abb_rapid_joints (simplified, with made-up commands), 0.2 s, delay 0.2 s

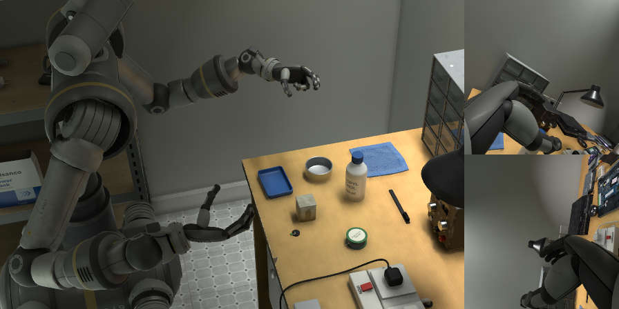R joints -25 24 63 131 -60 28 -115, 389 -455 395, 67 56 49, 73 -62 -29, 64, tips 13 1 105, 18 78 106, 3 78 105, -10 78 102, -24 79 90. L joints 39 13 -11 98 77 -45 27, 664 28 273, 4 -99 -14, -98 -1 -19, 58, tips 13 -4 105, 20 -75 105, 5 -75 105, -8 -34 55, -18 -32 50. Torso joints 214. Camera 263 -1421 1352, 10 75 -65, 98 -19 -6
T_ROB_R: MoveAbsJ [-25.2,23.9,63.1,131.2,-59.8,28.5,-115.2], v10, fine, tool0;
T_ROB_R: g_MoveTo 63.7;
T_ROB_R: Set_thumb [12.7,1.4,104.8];
T_ROB_R: Set_index [17.6,77.6,105.5];
T_ROB_R: Set_middle [3.4,77.8,105.3];
T_ROB_R: Set_ring [-10.4,78.3,102.2];
T_ROB_R: Set_little [-23.7,78.8,90.3];
T_ROB_L: MoveAbsJ [38.9,13.0,-11.4,97.9,76.9,-45.2,27.4], v10, fine, tool0;
T_ROB_L: g_MoveTo 58.1;
T_ROB_L: Set_thumb [12.7,-4.0,104.5];
T_ROB_L: Set_index [19.6,-74.8,105.5];
T_ROB_L: Set_middle [5.1,-74.7,105.2];
T_ROB_L: Set_ring [-8.4,-33.6,55.5];
T_ROB_L: Set_little [-18.1,-32.5,49.8];
Set_torso [214.5];

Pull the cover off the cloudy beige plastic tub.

T_ROB_R: MoveAbsJ [-25.1,23.9,63.0,131.2,-59.8,28.5,-115.3], v10, fine, tool0;
T_ROB_R: Set_thumb [12.8,1.1,104.8];
T_ROB_R: Set_index [17.6,77.5,105.5];
T_ROB_R: Set_middle [3.4,78.2,105.3];
T_ROB_R: Set_ring [-10.5,78.6,102.2];
T_ROB_R: Set_little [-23.7,78.8,90.5];
T_ROB_L: MoveAbsJ [41.1,12.6,-17.0,98.8,63.2,-46.4,35.3], v150, fine, tool0;
T_ROB_L: Set_thumb [12.8,-4.3,104.5];
T_ROB_L: Set_index [19.6,-75.0,105.5];
T_ROB_L: Set_middle [5.6,-74.8,105.3];
T_ROB_L: Set_ring [-8.5,-33.8,55.3];
T_ROB_L: Set_little [-17.9,-32.5,49.8];
